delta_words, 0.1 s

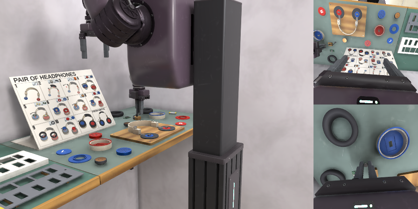R -96 345 1541, 0 100 0, 75 0 -66, 13. L -247 34 1209, 0 100 0, -56 0 -83, 110. Base. Camera 375, 0 20 98, 100 1 0

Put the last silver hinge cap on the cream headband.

R right 8 up 22 near 25 ccw 2 close 13 L right 0 B500500500
